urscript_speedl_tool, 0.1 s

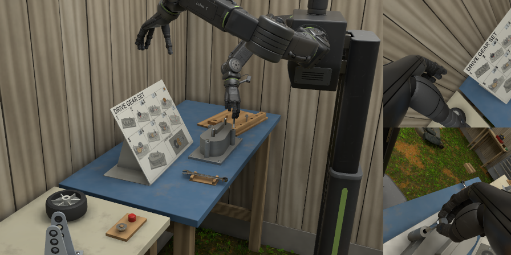R 193 637 1765, -1 100 0, 5 0 -100, 6, tips 12 31 104, 20 49 105, 5 51 105, -8 36 47, -18 35 42. L -95 279 1338, 0 100 0, 79 0 -61, 81, tips 13 10 103, 18 -89 104, 3 -90 105, -11 -90 102, -24 -88 86. Base. Camera 782, 1 37 93, 100 -2 0

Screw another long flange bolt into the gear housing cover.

speedl(in_tool([0.000, 0.000, 0.000, 0.00, 0.00, 0.00]), a=5) # right
rq_move(255) # right
set_thumb([0.000, 0.000, 0.000]) # right
set_index([0.000, 0.000, 0.000]) # right
set_middle([0.000, 0.000, 0.000]) # right
set_ring([0.000, 0.000, 0.000]) # right
set_little([0.000, 0.000, 0.000]) # right
speedl(in_tool([0.004, 0.002, -0.002, 0.00, 0.00, 0.00]), a=5) # left
rq_move(0) # left
set_thumb([0.000, 0.000, 0.000]) # left
set_index([0.000, 0.000, 0.000]) # left
set_middle([0.000, 0.000, 0.000]) # left
set_ring([0.000, 0.000, 0.000]) # left
set_little([0.000, 0.000, 0.000]) # left
set_base([0.000, 0.000, 0.00])
